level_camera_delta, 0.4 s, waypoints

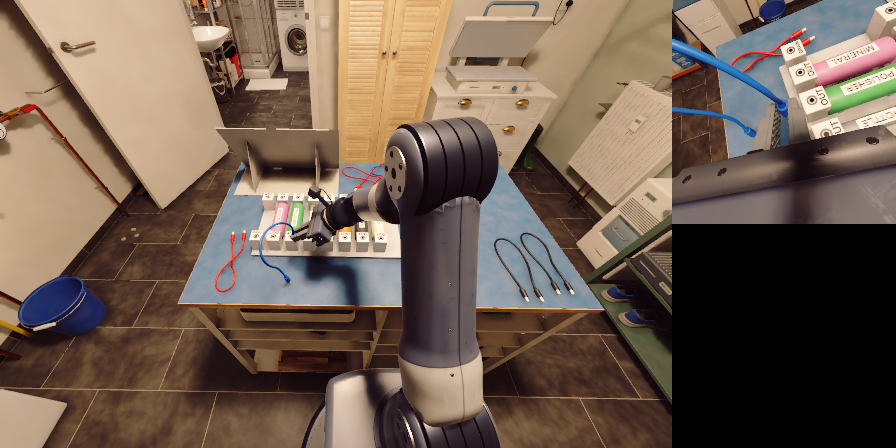R -112 564 475, -77 62 11, 12 -2 99, 12. Base. Camera 692, 0 74 68, 100 0 0

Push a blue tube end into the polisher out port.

R493504513500500500488 B500500500
